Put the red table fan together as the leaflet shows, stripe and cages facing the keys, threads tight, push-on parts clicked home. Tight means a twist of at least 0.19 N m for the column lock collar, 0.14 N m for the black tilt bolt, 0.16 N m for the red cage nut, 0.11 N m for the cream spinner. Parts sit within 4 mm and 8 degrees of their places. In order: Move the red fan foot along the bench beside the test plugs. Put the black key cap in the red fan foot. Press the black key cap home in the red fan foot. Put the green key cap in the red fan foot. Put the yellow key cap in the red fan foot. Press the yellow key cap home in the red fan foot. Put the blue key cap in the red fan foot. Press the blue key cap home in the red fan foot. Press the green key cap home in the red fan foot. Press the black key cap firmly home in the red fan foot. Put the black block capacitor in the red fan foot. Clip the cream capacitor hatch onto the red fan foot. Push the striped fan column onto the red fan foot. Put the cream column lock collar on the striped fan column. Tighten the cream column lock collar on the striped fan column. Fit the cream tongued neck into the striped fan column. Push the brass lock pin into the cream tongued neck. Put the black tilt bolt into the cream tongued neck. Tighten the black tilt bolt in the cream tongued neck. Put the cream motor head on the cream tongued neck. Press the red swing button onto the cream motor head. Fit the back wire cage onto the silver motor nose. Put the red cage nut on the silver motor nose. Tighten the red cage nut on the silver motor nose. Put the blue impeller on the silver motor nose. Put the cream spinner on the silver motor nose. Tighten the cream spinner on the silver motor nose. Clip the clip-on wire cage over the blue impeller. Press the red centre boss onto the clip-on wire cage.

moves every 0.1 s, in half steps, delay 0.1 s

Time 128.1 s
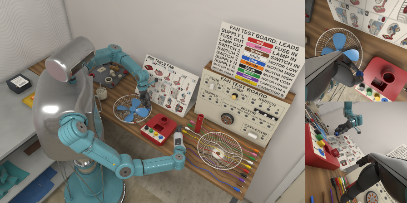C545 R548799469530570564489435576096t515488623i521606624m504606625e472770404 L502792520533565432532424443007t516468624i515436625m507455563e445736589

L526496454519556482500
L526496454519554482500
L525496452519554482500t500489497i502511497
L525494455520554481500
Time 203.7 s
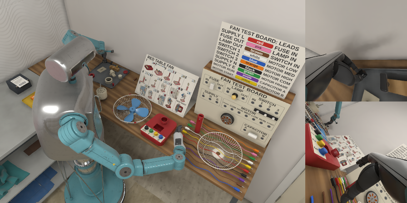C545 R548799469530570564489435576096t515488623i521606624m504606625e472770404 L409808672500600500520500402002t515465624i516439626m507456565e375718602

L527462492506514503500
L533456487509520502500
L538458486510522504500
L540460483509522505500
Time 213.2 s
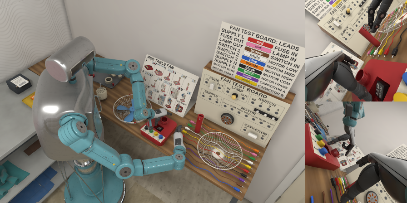C545 R548799470530570564489435576096t515488623i521606624m504606625e472770404 L525804508522593529418534454072t515513623i515395624m506457574e474732543

L500522500
L499516499
L500512500
L500508500
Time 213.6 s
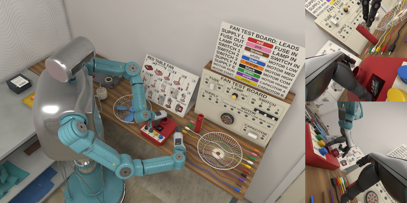C545 R548799469530570564489435576096t515488623i521606624m504606625e472770404 L525808508522593529418534454072t515513623i515395624m506457574e474735542

hold
Le497512506
L500500500
hold
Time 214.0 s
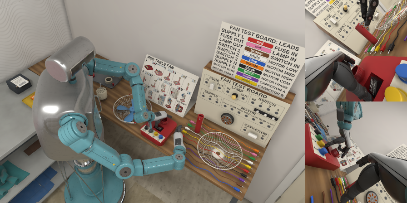C545 R548799469530570564489435576096t515488623i521606624m504606625e472770404 L525809508522593529418534454072t515513623i515395624m506457574e473737543

L500500500
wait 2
L501502501
L504504501
hold
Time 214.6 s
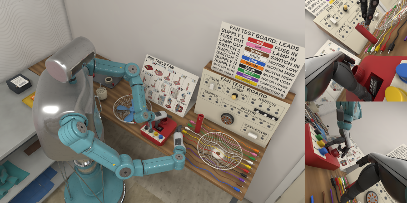C545 R548799469530570564489435576096t515488623i521606624m504606625e472770404 L525809508522593529418534454072t515513623i515395624m506457574e473737543

L503502497
L503502497t500499500
L503502497
L504500498
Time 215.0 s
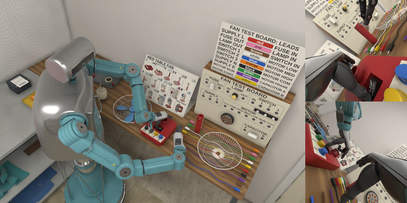C545 R548799469530570564489435576096t515488623i521606624m504606625e472770404 L526810508522593529418534454071t514513623i515395624m506457574e473737542

L506500497
hold
L501502499
L501502499t502500500
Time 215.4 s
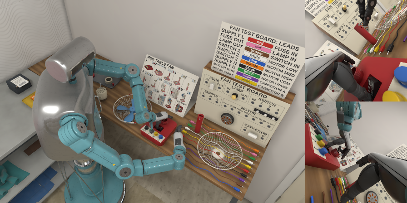C545 R548799469530570564489435576096t515488623i521606624m504606625e472770404 L527810508522593529418534454071t514512623i515395624m506457574e473737542

L501502499
L501502499
hold
Lt503499500
hold
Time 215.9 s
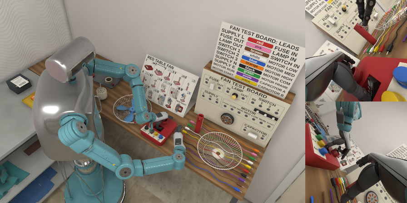C545 R548799470530570564489435576096t515488623i521606624m504606625e472770404 L527810507522593529418534454071t514512623i515395624m506457574e473738542

hold
Lt503500500
hold
Lt502498500
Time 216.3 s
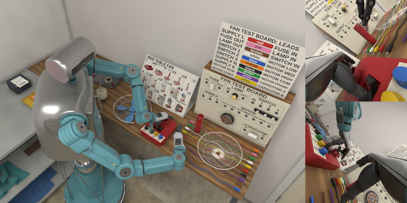C545 R548799469530570564489435576096t515488623i521606624m504606625e472770404 L527810507522593529418534454070t517511623i515395624m506457574e473738541

Lt501496501
hold
hold
Lt500499500
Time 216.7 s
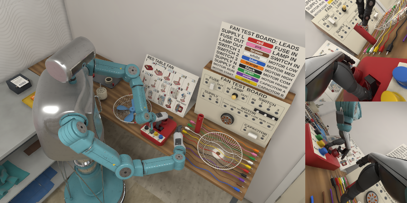C545 R548799469530570564489435576096t515488623i521606624m504606625e472770404 L527810507522593529418534454067t517509623i515395624m506457574e473738541

Lt500499500
Lt499499500
hold
hold
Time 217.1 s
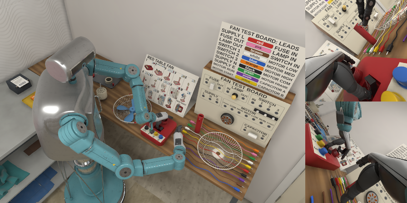C545 R548799469530570564489435576096t515488623i521606624m504606625e472770404 L527810507522593529418534454067t516508623i515395624m506457574e473738541

hold
Lt499503500
Lt499504500
hold
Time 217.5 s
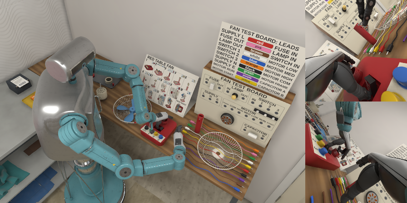C545 R548799469530570564489435576096t515488623i521606624m504606625e472770404 L527810507522593529418534454069t515510623i515395624m506457574e473738541

Lt500502500
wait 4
L499498501
hold
L497498503
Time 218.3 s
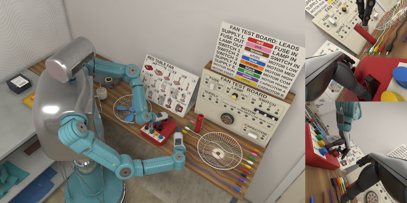C545 R548799469530570564489435576096t515488623i521606624m504606625e472770404 L527810507522593529418534454071t515512623i515395624m506457574e473737542

hold
hold
hold
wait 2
L500486500
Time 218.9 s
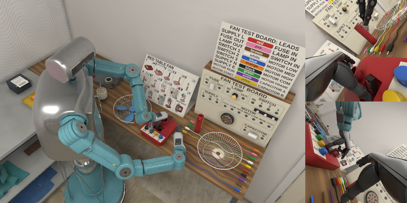C545 R548799469530570564489435576096t515488623i521606624m504606625e472770404 L527810508522593529418534454071t515512623i515395624m506457574e473737542

L500472500t500496501i500503501
L500460500500502500500t500491501i500508501
L499458499500506503500t500487501i500513501
L497472497497518506500t500488501i500510500
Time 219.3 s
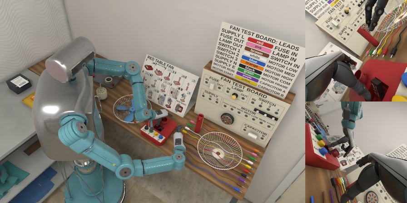C545 R548799469530570564489435576096t515488623i521606624m504606625e472770404 L526802507522593528417533456059t515505624i515405627m506457574e474733545

L493490496496528510500i500506499
L490502493496534513500i500507499
L490502493496536513500t500497498i500510500
L491502492495536512500t500493499i500511500e493476534
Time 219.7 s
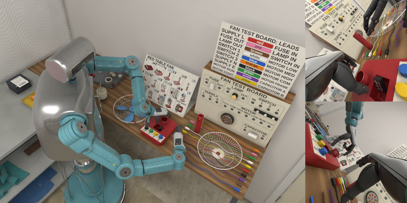C545 R548799469530570564489435576096t515488623i521606624m504606625e472770404 L524801506520596521406525476044t515496625i516416626m506457574e473729553

L493502493495536512500t500490500i500512500e492474536
L493502493495536512500t500489500i500505500e489478536
L491502495495536512500t500489500i500506500e489482533
L491502495496536513500t500491500e490480529
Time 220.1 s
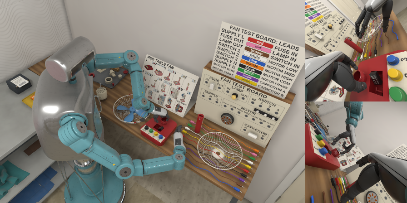C545 R548799469530570564489435576096t515488623i521606624m504606625e472770404 L523802504517598512401517501027t515483625i516426626m506457574e471724560

L493504493496536513500t500500499i500507499m500500499e490482529
L494502492495536512500t500501500i500501500m500499500e490480526
L493502493495536512500t499500500i500501500m500500501
L493502493493536513500t500494499i500503499m500500499
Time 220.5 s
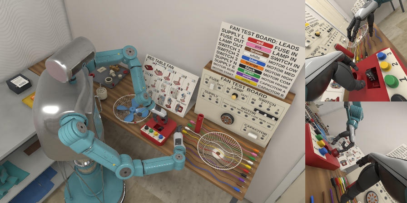C545 R548799469530570564489435576096t515488623i521606624m504606625e472770404 L521802502510599506404508528023t515481624i516430626m506456574e469720565

L493504493495536514500t500498500i499499500m500500501
L493502493496534513500t500498500m500500501
L494502495496530510500m500500501
L496508496496522507500i500499500e500494500
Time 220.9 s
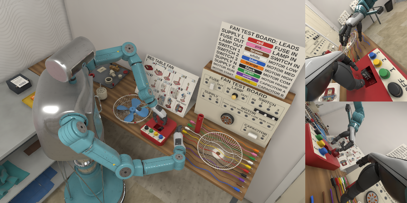C545 R548799469530570564489435576096t515488623i521606624m504606625e472770404 L519803501502600501414501551020t515478624i515429626m506457575e468715566

L497512497499512504500e500508500
L499516499500506503500
L501516499
L500514500
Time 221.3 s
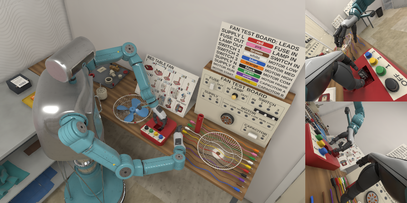C545 R548799470530570564489435576096t515488623i521606624m504606625e472770404 L518806500500600500417500556020t515478624i515429625m506457575e469717566

hold
L500502500
hold
hold
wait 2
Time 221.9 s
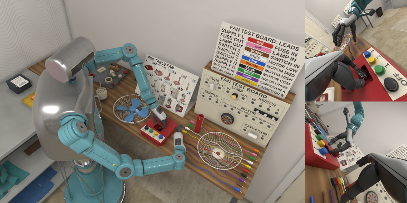C545 R548799469530570564489435576096t515488623i521606624m504606625e472770404 L518807500500600500417500556020t515478624i515429625m506457575e469718566

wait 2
L499502501
L499504501
L499504501
L499504501
L496502502
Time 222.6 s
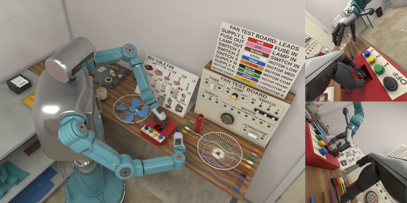C545 R548799469530570564489435576096t515488623i521606624m504606625e472770404 L518808500500600500417500556020t515478624i515429625m506457575e468718566

L494500503
L494500503
L494500503
L494498503
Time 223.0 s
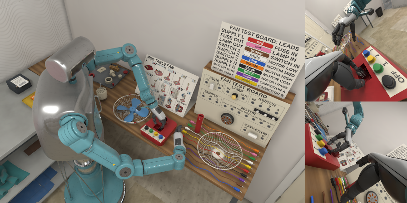C545 R548799469530570564489435576096t515488623i521606624m504606625e472770404 L517808501500600500417500556020t515478624i515428625m506457575e468718567

L494498503
L494500503i500501500
L494500503
L494500503
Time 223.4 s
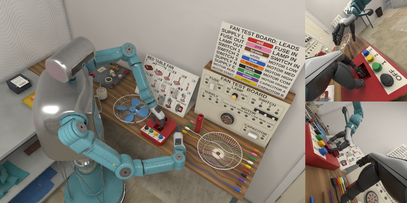C545 R548799469530570564489435576096t515488623i521606624m504606625e472770404 L516807502500600500417500556020t515478624i515428625m506457575e467718568

L494500503
L494500503
L494502503
L496502504
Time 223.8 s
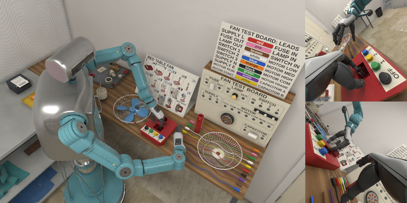C545 R548799469530570564489435576096t515488623i521606624m504606625e472770404 L515807502500600500417500556020t515478624i515429625m506457575e466718570

L495502506
L493502505
L494502503
L494502503
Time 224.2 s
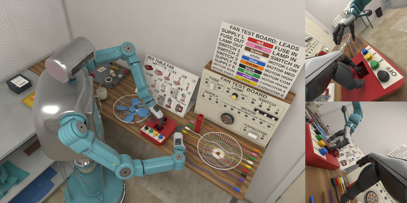C545 R548799469530570564489435576096t515488623i521606624m504606625e472770404 L514807503500600500417500556020t515478624i515429625m506457575e466719571

hold
L499502501
L499502501i499499500
hold
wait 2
